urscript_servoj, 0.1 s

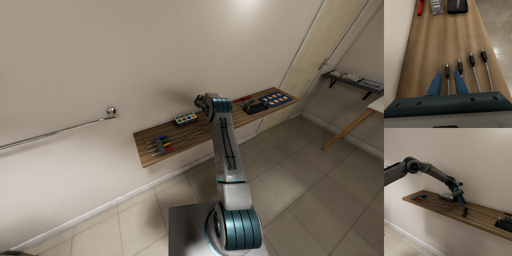R joints 5 61 7 62 -58 55 -78, 776 -152 48, 24 -62 -74, -94 -35 0, 28. Torso joints 571. Base. Camera 4 140 686, 71 -9 -70, -13 -99 0
servoj([0.0801, 1.0657, 0.1209, 1.0859, -1.0167, 0.9543, -1.3578])
rq_move(190)
set_torso([0.571])
set_base([0.000, 0.000, 0.0000])

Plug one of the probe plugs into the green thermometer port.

servoj([0.0930, 1.1078, 0.1137, 1.0509, -1.0213, 0.9351, -1.3638])
set_base([0.000, 0.000, -0.0003])
